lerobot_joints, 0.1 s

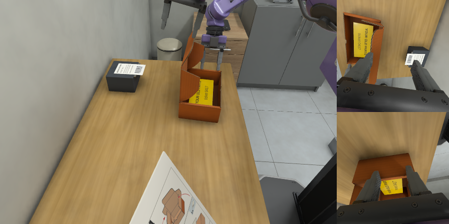R joints 124 65 38 106 -37 -64 -54, 472 -266 78, 0 44 -90, -100 -2 -1, 55. L joints 123 -17 58 39 -17 -102 -10, 585 -96 300, 21 0 -98, 98 0 21, 82. Torso joints 720. Base. Camera 514 540 566, 12 -72 -69, -99 -16 0
{"right_j1.pos": 124.0, "right_j2.pos": 65.1, "right_j3.pos": 37.8, "right_j4.pos": 106.2, "right_j5.pos": -37.2, "right_j6.pos": -64.4, "right_j7.pos": -54.2, "right_grip.pos": 58, "left_j1.pos": 122.7, "left_j2.pos": -17.0, "left_j3.pos": 58.4, "left_j4.pos": 39.1, "left_j5.pos": -16.8, "left_j6.pos": -101.6, "left_j7.pos": -10.1, "left_grip.pos": 88, "t1.pos": 719.8, "forward.pos": 0.0, "left.pos": 0.0, "turn_left.pos": 0.0}

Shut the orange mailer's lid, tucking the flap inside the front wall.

{"right_j1.pos": 123.4, "right_j2.pos": 64.4, "right_j3.pos": 37.8, "right_j4.pos": 105.5, "right_j5.pos": -36.8, "right_j6.pos": -64.5, "right_j7.pos": -54.4, "right_grip.pos": 58, "left_j1.pos": 122.0, "left_j2.pos": -17.7, "left_j3.pos": 58.3, "left_j4.pos": 37.4, "left_j5.pos": -16.7, "left_j6.pos": -102.2, "left_j7.pos": -10.4, "left_grip.pos": 88, "t1.pos": 719.6, "forward.pos": 0.0, "left.pos": 0.0, "turn_left.pos": 0.0}
